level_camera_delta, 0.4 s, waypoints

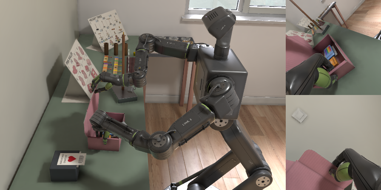R -202 710 1301, -70 72 4, -71 -70 4, 0, tips 15 40 124, 18 53 124, 5 53 125, -12 54 122, -28 59 109. L -140 919 1176, -6 100 1, -9 0 -100, 4, tips 14 -39 123, 17 -57 124, 4 -58 124, -12 -57 122, -28 -57 110. Base. Camera 1755, 2 49 87, 100 -4 0

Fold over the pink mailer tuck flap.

R517520500501501529500t505533483i502483492m500490495r501494497l501496499 L500500500500500500496t505472486i503520491m501507497r500504498l500501500
